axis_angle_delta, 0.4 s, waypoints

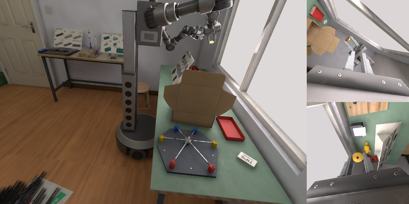R 515 -60 1207, 31 36 -88, -94 -1 -34, 31. L 483 104 1239, 31 -95 9, 29 18 94, 19. Base. Camera 122 -1331 1395, -1 85 -52, 100 5 7

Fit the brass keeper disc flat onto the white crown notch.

right position: 0.0 0.1 0.0; gripper: 0.0
left position: 1.9 -6.5 -1.3; rotation: 0.68 -0.69 -0.25 31.7
base: 0.0 0.0 0.0
